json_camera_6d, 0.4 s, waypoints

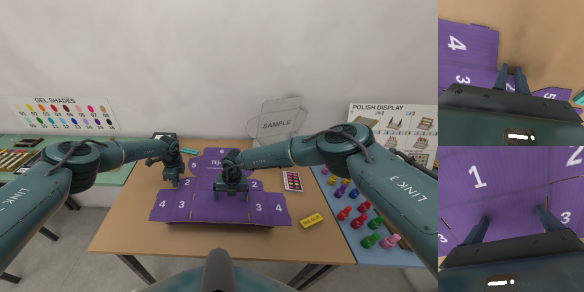R 44 206 683, 0 76 65, 100 1 -1, 100. L -186 157 745, -3 77 64, 9 -64 77, 16. Base. Head 0 40. Camera 1430, 0 -77 -64
{"right": {"position": [0.044, 0.206, 0.683], "rotation": [0.016, -0.654, 0.756, 1.000, 0.011, -0.012], "gripper": 0.100}, "left": {"position": [-0.186, 0.157, 0.745], "rotation": [-0.996, -0.078, 0.050, 0.088, -0.637, 0.766], "gripper": 0.016}, "base": [0.000, 0.000, 0.000], "head": [-0.002, 0.699]}

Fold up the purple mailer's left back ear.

{"right": {"position": [0.046, 0.224, 0.693], "rotation": [0.001, -0.653, 0.758, 1.000, 0.002, 0.001], "gripper": 0.100}, "left": {"position": [-0.176, 0.156, 0.746], "rotation": [-0.995, -0.083, 0.050, 0.092, -0.650, 0.754], "gripper": 0.016}, "base": [0.000, 0.000, 0.000], "head": [-0.002, 0.699]}
